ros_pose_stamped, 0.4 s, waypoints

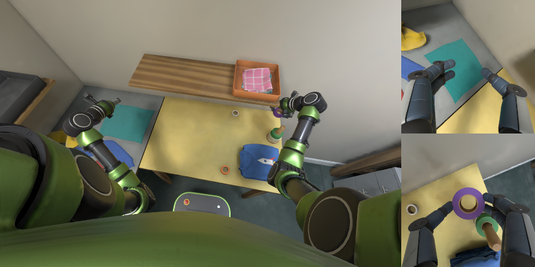R 661 -375 146, 33 -12 -94, -35 -94 -1, 50, tips 0 -34 145, 12 34 146, -12 32 146. L 488 503 270, 59 40 -71, 70 -69 20, 47, tips 0 33 145, 12 -31 146, -12 -32 147. Base. Camera 97 8 869, 45 6 -89, 13 -99 0
right_pose: {position: {x: 0.6612, y: -0.3747, z: 0.1457}, orientation: {x: 0.968, y: -0.175, z: 0.176, w: 0.029}}
right_gripper: {position: 0.0496}
right_thumb: {thumb_x: 0.0000, thumb_y: -0.0336, thumb_z: 0.1450}
right_index: {index_x: 0.0115, index_y: 0.0337, index_z: 0.1464}
right_middle: {middle_x: -0.0115, middle_y: 0.0323, middle_z: 0.1464}
left_pose: {position: {x: 0.4881, y: 0.5030, z: 0.2696}, orientation: {x: -0.837, y: -0.392, z: -0.378, w: 0.060}}
left_gripper: {position: 0.0471}
left_thumb: {thumb_x: 0.0000, thumb_y: 0.0327, thumb_z: 0.1453}
left_index: {index_x: 0.0115, index_y: -0.0312, index_z: 0.1463}
left_middle: {middle_x: -0.0115, middle_y: -0.0317, middle_z: 0.1467}
base: {forward: 0.0000, left: 0.0000, turn_left: 0.000}

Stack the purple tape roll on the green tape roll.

right_pose: {position: {x: 0.6046, y: -0.3872, z: 0.1785}, orientation: {x: 0.972, y: -0.151, z: 0.177, w: 0.026}}
right_gripper: {position: 0.0349}
right_thumb: {thumb_x: 0.0000, thumb_y: -0.0183, thumb_z: 0.1416}
right_index: {index_x: 0.0115, index_y: 0.0209, index_z: 0.1436}
right_middle: {middle_x: -0.0115, middle_y: 0.0200, middle_z: 0.1436}
left_pose: {position: {x: 0.4882, y: 0.5029, z: 0.2696}, orientation: {x: -0.839, y: -0.389, z: -0.376, w: 0.056}}
left_thumb: {thumb_x: 0.0000, thumb_y: 0.0329, thumb_z: 0.1453}
left_index: {index_x: 0.0115, index_y: -0.0315, index_z: 0.1463}
left_middle: {middle_x: -0.0115, middle_y: -0.0313, middle_z: 0.1467}
base: {forward: 0.0001, left: 0.0000, turn_left: 0.001}
